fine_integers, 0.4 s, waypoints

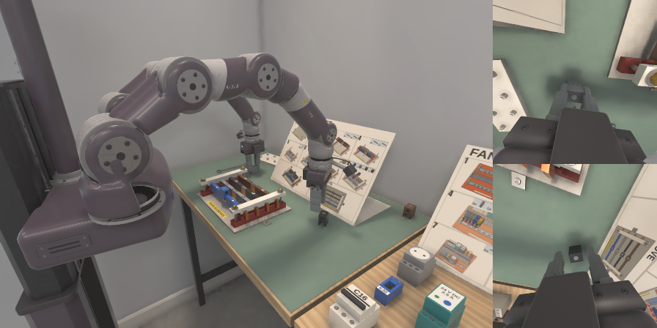R 564 -82 928, 0 0 -100, 79 62 0, 46. L 532 348 894, -1 0 -100, -100 -8 1, 28. Base. Camera 116 -666 1361, 33 87 -38, 93 -38 -6
56370,-8189,92824,13766,28237,49,4584,53228,34806,89411,23046,-21285,-56,2850,0,0,0

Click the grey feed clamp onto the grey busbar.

56374,-8181,92859,13766,28237,48,4584,51599,32628,94998,24787,-19238,-32,0,-12,9,-1
